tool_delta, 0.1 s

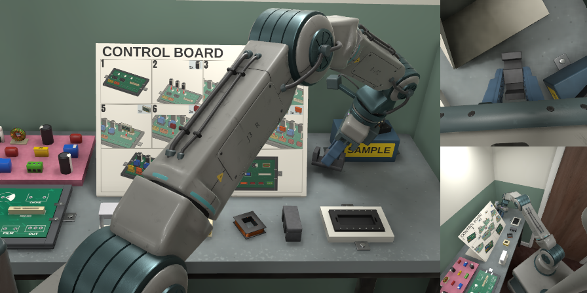R 253 627 944, -38 91 16, 39 0 92, 26. Camera 672, 2 54 84, 100 -3 0

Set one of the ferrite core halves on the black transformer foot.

R488461469505500488474
